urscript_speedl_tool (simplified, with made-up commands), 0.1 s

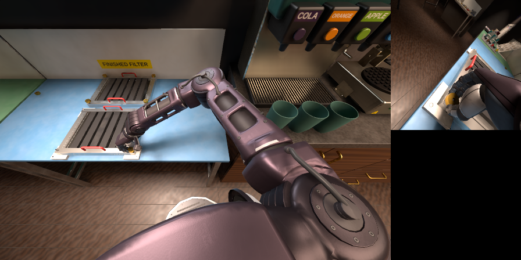R -287 526 253, 1 100 0, -100 1 -5, 18, tips 11 23 104, 20 53 105, 5 55 105, -8 33 53, -17 33 48. Base. Head -20 56. Camera 572, 0 83 56, 100 0 0

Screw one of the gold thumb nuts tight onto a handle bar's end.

speedl(in_tool([0.000, 0.000, 0.000, -0.01, 0.02, 1.35]), a=5)
rq_move(246)
set_thumb([0.005, 0.023, -0.007])
set_index([0.000, 0.000, 0.000])
set_middle([0.000, 0.000, 0.000])
set_ring([0.000, 0.000, 0.000])
set_little([0.000, 0.000, 0.000])
set_base([0.000, 0.000, 0.00])
set_head([0.00, 0.00])
